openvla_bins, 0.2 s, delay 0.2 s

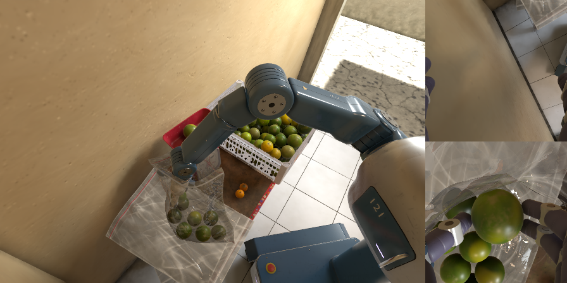R -120 194 943, -15 58 80, 30 -74 60, 49, tips 0 -34 145, 12 33 147, -12 32 147. L 27 319 295, -41 42 81, 85 -13 50, 126, tips 0 75 145, 12 -74 147, -12 -74 147. Camera 960, 4 -62 -79

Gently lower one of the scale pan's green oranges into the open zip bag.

138 132 126 128 128 128 70 128 128 128 128 128 128 128 128 128 128 128 128 128 128 128 255 128 128 128 128 128 128 128 128 128
